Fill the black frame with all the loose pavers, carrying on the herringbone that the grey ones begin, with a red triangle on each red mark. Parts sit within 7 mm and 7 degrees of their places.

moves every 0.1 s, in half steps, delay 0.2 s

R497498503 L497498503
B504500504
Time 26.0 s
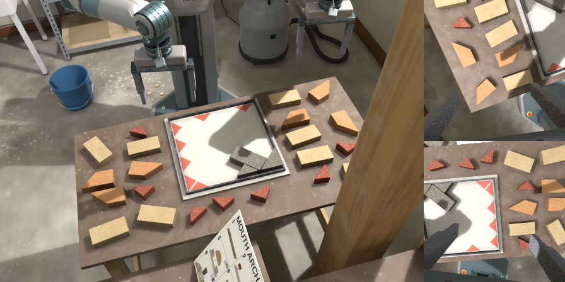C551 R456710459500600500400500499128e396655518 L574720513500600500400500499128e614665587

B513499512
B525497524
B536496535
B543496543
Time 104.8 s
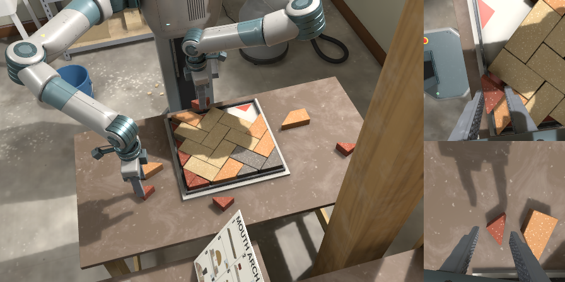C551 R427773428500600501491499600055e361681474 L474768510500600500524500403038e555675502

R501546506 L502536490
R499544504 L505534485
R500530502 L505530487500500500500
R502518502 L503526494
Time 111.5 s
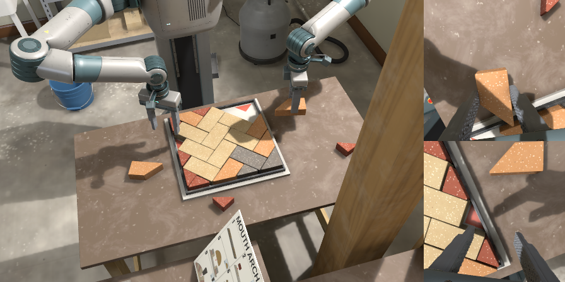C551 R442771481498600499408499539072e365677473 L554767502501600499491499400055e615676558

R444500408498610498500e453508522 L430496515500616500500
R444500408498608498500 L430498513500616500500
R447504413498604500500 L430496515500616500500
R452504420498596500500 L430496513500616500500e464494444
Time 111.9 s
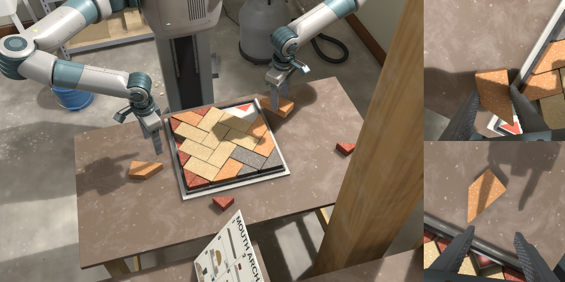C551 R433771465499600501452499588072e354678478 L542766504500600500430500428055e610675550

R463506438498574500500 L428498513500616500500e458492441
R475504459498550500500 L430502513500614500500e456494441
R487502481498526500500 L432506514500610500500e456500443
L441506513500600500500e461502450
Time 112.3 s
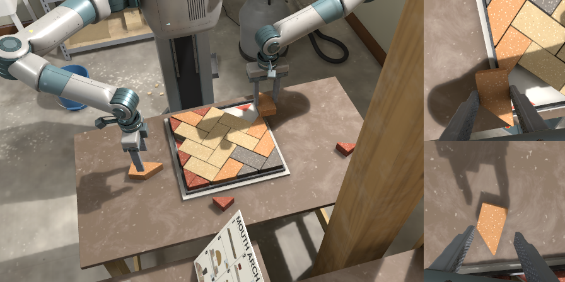C551 R425772452500600501504499600072e349680480 L530766506500600500400500490055e605674540

L453506512500578500500e465504459
L468504508500552500500e475504471
L483500505500528500500e488500486
hold
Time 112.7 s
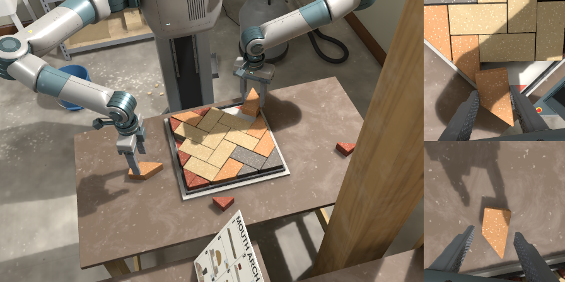C551 R424773450500600500512500599072e348681480 L520768508501600500411501545055e597674531

R500498502
hold
hold
hold
hold
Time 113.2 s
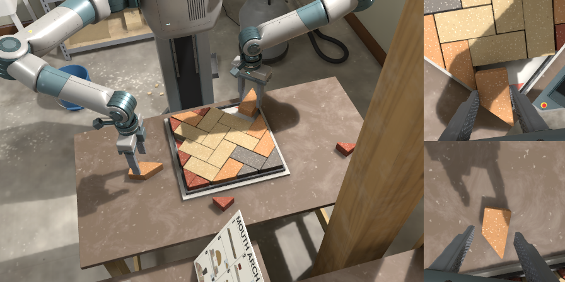C551 R424773450500600500512500599072e348681480 L518768508500600500415501552055e596674529

L502498502
hold
L504498503
hold
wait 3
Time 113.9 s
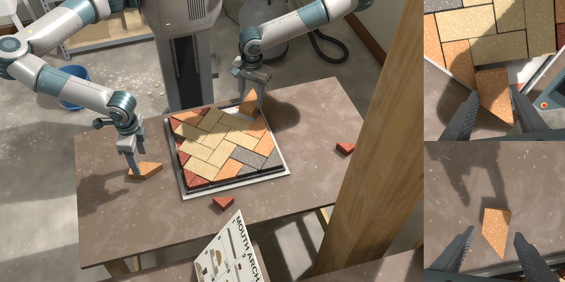C551 R424773450500600500512500599072e348681480 L519768508500600500415501552055e596674530

R501516504500502500500 L496510499
R501536506 L495524495502500502500
R501548506 L496534491
R502544502 L500534488
R502532502 L502528488
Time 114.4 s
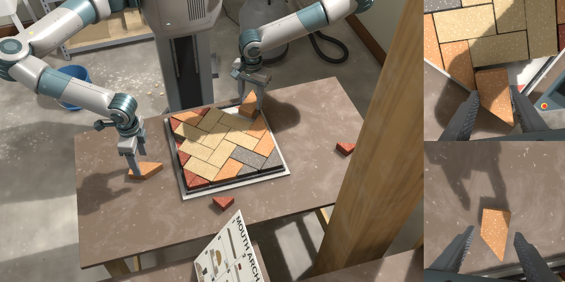C551 R424776450500600500513500599072e348682480 L518771508500600500415500552055e595675529

R500518502 L503524493
L503514496
R500502502500500500460 L502508498498500500513
R500500502500500500460
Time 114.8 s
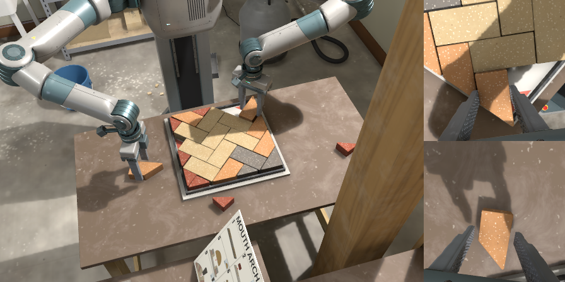C551 R424782450500600500513500599072e349686479 L519777506500600501415499552055e595680528

R500498502500500500460
R502498502500500500490
R500498502500500500490
R500498502500500500490 L499498504
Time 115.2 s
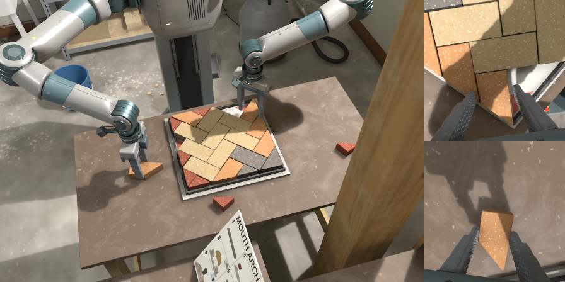C551 R424782450500600500513500599055e349686479 L519777505500600500415500552068e595681528

R500494502 L500496502
R500476502 L504490501500498500500
R502454502e500474502 L511480498500492500487
R505434505500498500500e502464502 L531474485500478500500
R510428510500492500500e499462504 L556472472500460500500
R528434526500472500500e513468496 L590474454500436500500e544486557
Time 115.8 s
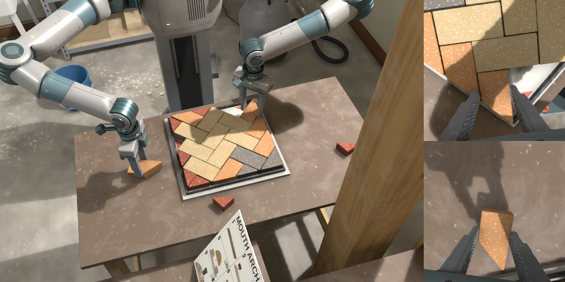C551 R424778450500600500513500599055e349684480 L520776505500600500413500550055e596680528

R549444542500450500500e528472489 L613478442500420500500e549490564
R577462565500424500500e553480475 L628486434500408500500e549496566
R599478582500404500500e576488465 L633492431500404500500
R613490592500390500500e591490460 L635498432500404498500
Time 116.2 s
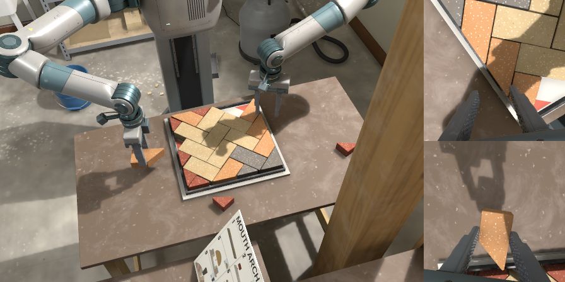C551 R429768455500600500494500600055e350678480 L535771496499600500401499514055e603677537

R616494597500384500500e605494459 L635498432500404498500
R616496597500384500500e615498460 L633498431500404498500
R614496599500384500500e623502464 L633498431498404498500
R614496599502384500500e628500469 L631500431498404498500
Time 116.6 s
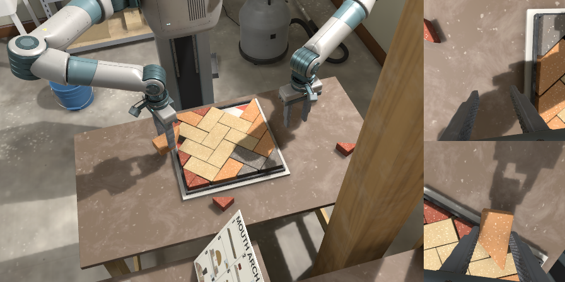C551 R448766470500600500434500576055e364676474 L558771484499600501410500457055e609678546

R614496599502384498500e635502476 L631502431498404498500
R614498597502384498500e637504483 L624504434498410498500
R614498597500384498500e644504492 L613504438498418498500
R614500597500384500500e647506499 L586504451498436498500
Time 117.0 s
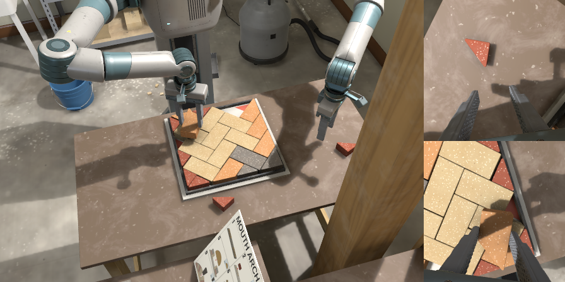C551 R468766486499600500401499515055e386675468 L581772472499600501448500415055e611679548

R612500596500384500500e647510507 L557502468498456498500
R607502593500390498500e641514516 L528498483498476498500
R596504585500400498500e625518519
R573506567500422498500e598516520
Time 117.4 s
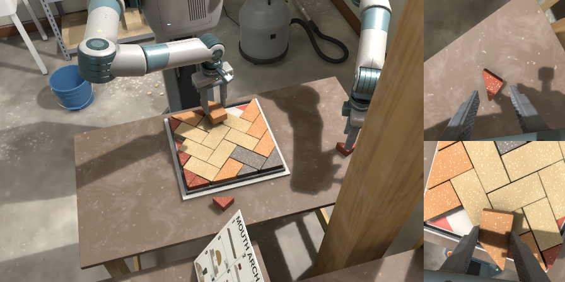C551 R489767503499600500415499448055e412676467 L596773464499600501482501402055e609682545

R550504546500446498500
R524502523500472498500 L498498502
hold
hold
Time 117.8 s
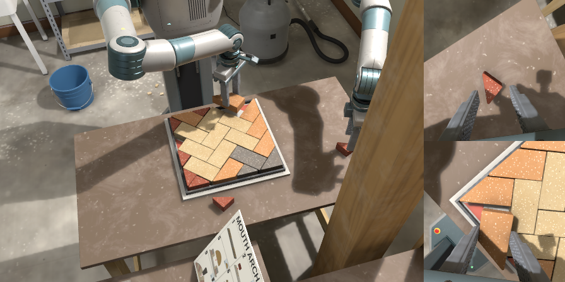C551 R501768514500600500446500416055e431678471 L597773463499600500485500401055e609682545

hold
hold
hold
hold
L496496501
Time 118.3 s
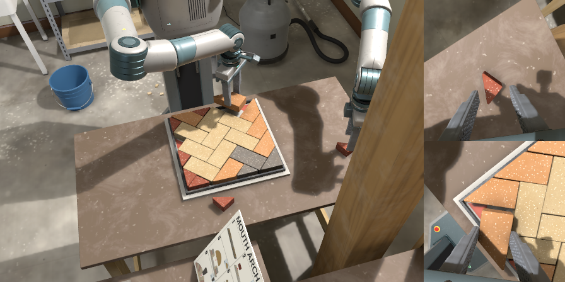C551 R502768514500600500448500415055e432678471 L597773463500600500485500401055e609682545

L494496501
hold
hold
hold
R496512501 L499514504
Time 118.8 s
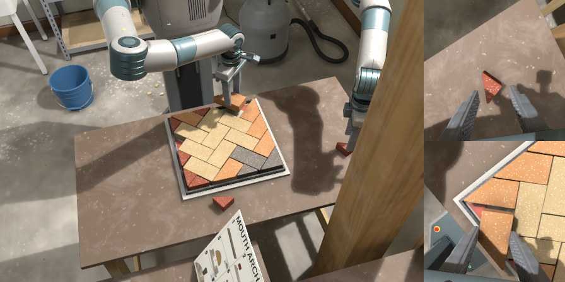C551 R502768514500600500448500415055e432678471 L597773463500600500485500401055e609682545

R494526499498498502500 L501532506
R496536491 L501546506
R501534486 L501542504498500498500
R500530488 L500530502
R499524494 L498516502
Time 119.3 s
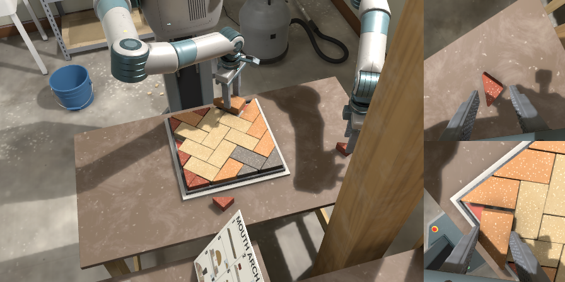C551 R501772513500600500448499414055e433681471 L597777464499600500485500401055e609684544

R496514499
R498508502500500500513 L497500504500500500460
L498498502500500500460
L498498502500500500460
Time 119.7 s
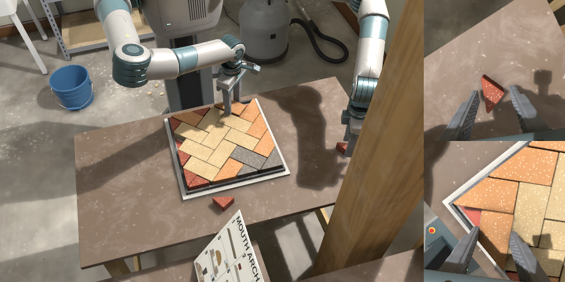C551 R502777512499600500448499414055e433684470 L597782464500600500485500401055e609686544

L498498502500500500490
L498498502500500500490
L498498502500500500490
R498496500 L498494502
R498490498500502498500 L498476502
R498480489500508498487 L498454502
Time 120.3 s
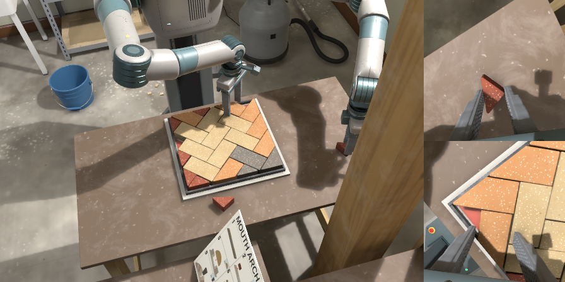C551 R502778512499600500448499414068e433685470 L597782464500600500485500401038e609686544

R494474468500526500500 L495434503
R491470441500548500500 L486428508
R487474408500574500500 L468434520500496500500
R486478381500594500500e441488487 L444448536500492500500e507470518
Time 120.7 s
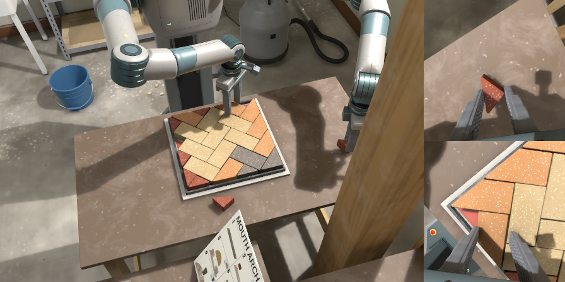C551 R502775509500600500444500417055e431683470 L597776464500600500485500401038e609684545

R483486365500606500500e443492489 L414466557500488500500e508470520
R484490359498610500500e453498491 L393478572502486500500
R482494358498610500500e461506493 L377490581502484500500
R482496358498612500500e471508494 L372494586502484502500
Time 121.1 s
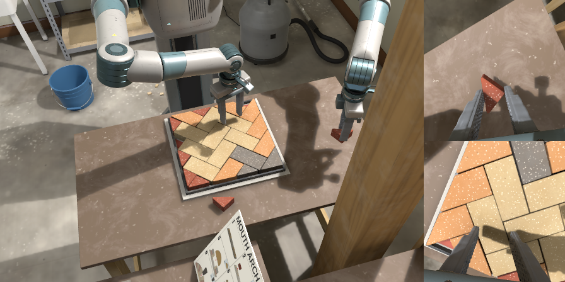C551 R500771491499600500411500454055e422681468 L589767469501600499488499401038e611678549

R482498356498612500500e480510496 L372498588502484502500
R482498356498612500500e490508498 L372498588502484502500
R484498359498610500500 L372500586502482502500
R484498359496610499500 L370498586502482502500
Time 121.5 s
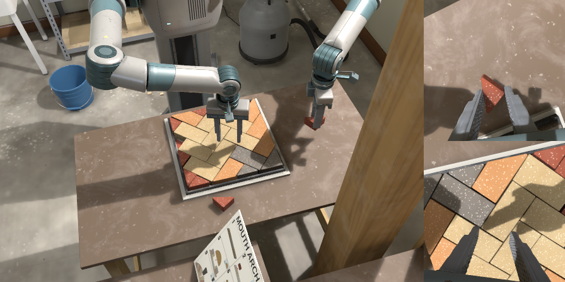C551 R497771466499600501402499520055e415682467 L568766483501600499498499400038e612674552

R484500359496610499500 L370498586502482502500
R484502359496610499500 L370498586502484500500e466490445
R485504365498606500500 L370502586502484500500e456488433
R484504377498596500500 L370504584500484500500e444492420
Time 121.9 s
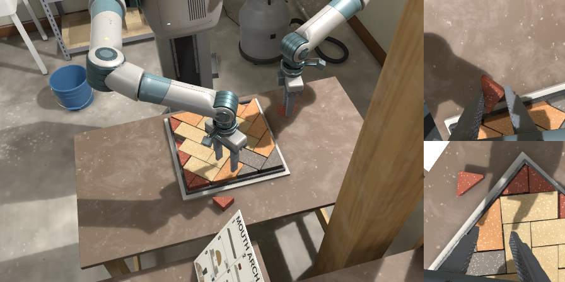C551 R495771441499600501436499576055e416684467 L547766497501600499508499400038e609673548

R489504406496574499500 L377506581500484502500e438496419
R491504437496552499500 L388508575502486502500e434502418
R496502469496528499500 L411508561502488502500
L437506543
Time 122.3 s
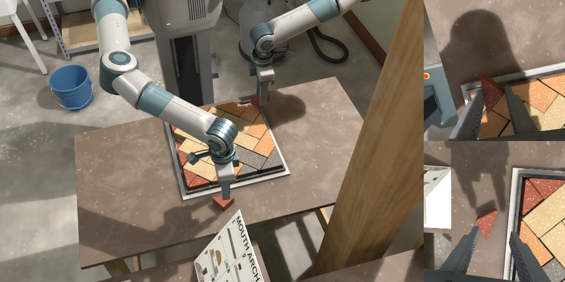C551 R492772419499600502489498599055e424688468 L525767511501600499518499402038e600671536

L465502522
hold
L495498503500498500500
hold
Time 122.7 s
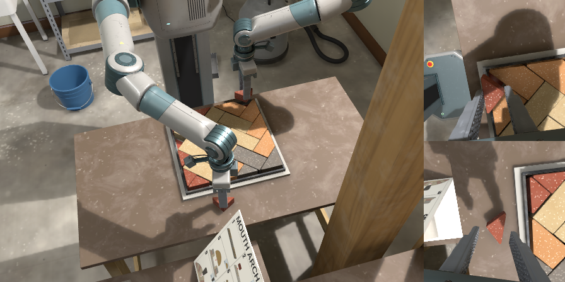C551 R492772415500600500502500600055e427690469 L513768519501600500523500403038e592671526

hold
hold
hold
hold
L500512500500502500500
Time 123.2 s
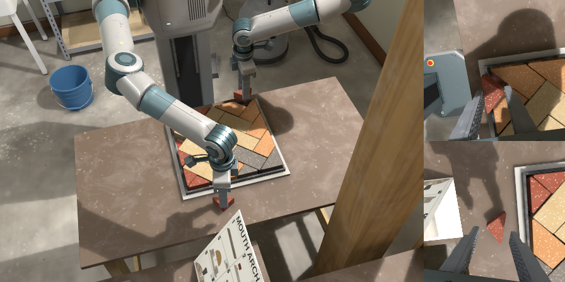C551 R492772415500600500501500600055e427689469 L513768520500600500524500403038e591671526

R497500504 L503524496
R495518503 L504532491
R493536503 L503528484
R493548503 L500522488
R495544503 L497516493500500500500
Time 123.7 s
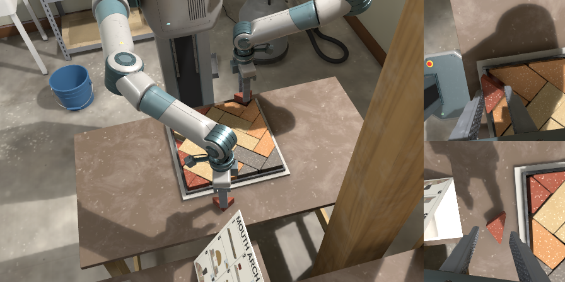C551 R492773415500600500501500600055e427690468 L513771519500600500523500403038e592674525

R495532503 L498514498
R497518504 L498516500
R498508502 L498514502
R498502502500500500460 L498508502500500500513
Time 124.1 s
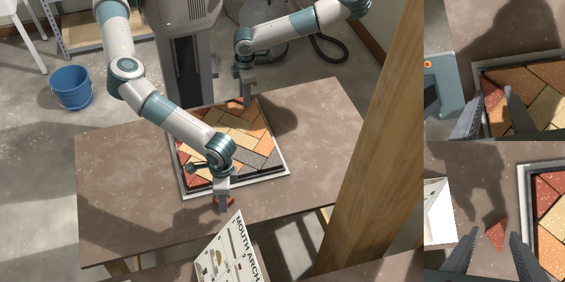C551 R491781415500600500501500600055e427694469 L514775517500600500523500403038e592677524

R498498502500500500460 L498502502
R498498502500500500462
hold
hold
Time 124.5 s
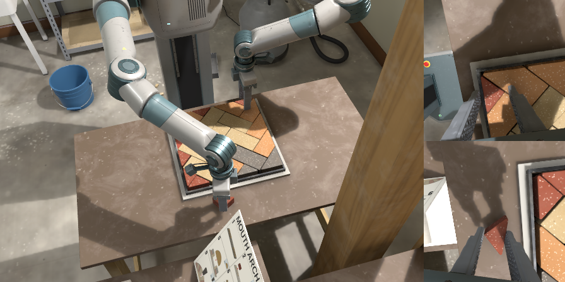C551 R491782415500600500501500600038e427695469 L514777517500600500523500403051e592679524

hold
R497494504 L498496502500500500521
R497476504 L502488502e501484504
R497454504 L507474503e510476514
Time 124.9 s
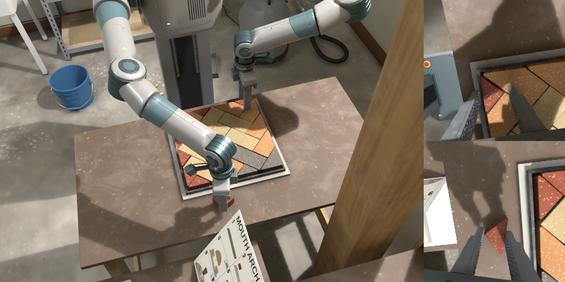C551 R491782415500600500501500600038e427695469 L514777517500600500523500403051e592679524

R495434505500498500500 L525454509e528464536
R492428513500492500500 L544436514e549456562
R480434531500476500500 L572418519e568448594
R467446555500456500500 L591410523e579448621
